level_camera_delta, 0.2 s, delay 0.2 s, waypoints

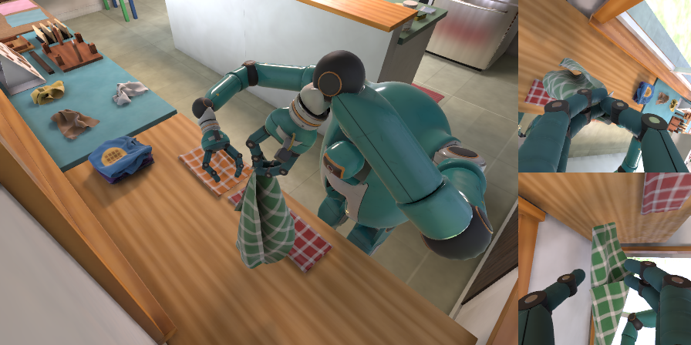R -101 710 629, 35 45 -82, 89 12 44, 49, tips 0 -34 145, 12 33 147, -12 33 146. L 1 440 417, -47 87 11, -82 -48 32, 0, tips 0 3 141, 12 -5 145, -12 -6 145. Base. Camera 1761, 0 74 67, 100 0 0

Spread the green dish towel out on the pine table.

R500501500501500500501t500500500i500500500m500500500 L500500500493522502500t500480488i500518490m500519490 B500500500
